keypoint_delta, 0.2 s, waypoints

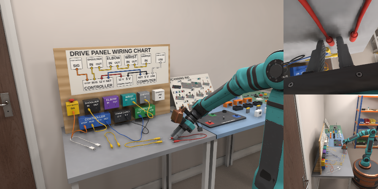R 166 501 993, -72 67 -19, 26 0 -97, 22. Camera 517, -1 24 97, 100 4 0

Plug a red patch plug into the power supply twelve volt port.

R500499499501501502500501502
